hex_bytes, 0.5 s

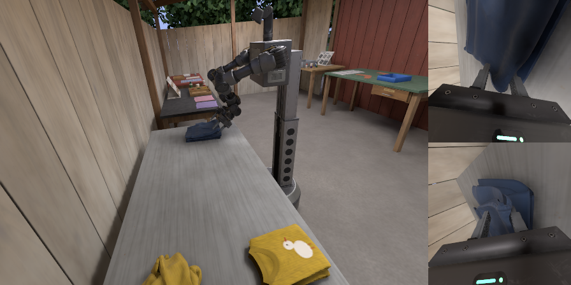R -58 614 1636, -76 65 -7, 65 76 7, 42. L -39 614 1435, -75 66 -8, 65 75 7, 42. Base. Camera 680, -4 45 89, 100 9 0

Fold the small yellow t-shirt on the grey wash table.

8047F87F48008008009E28008008008008008009F27E98007FF
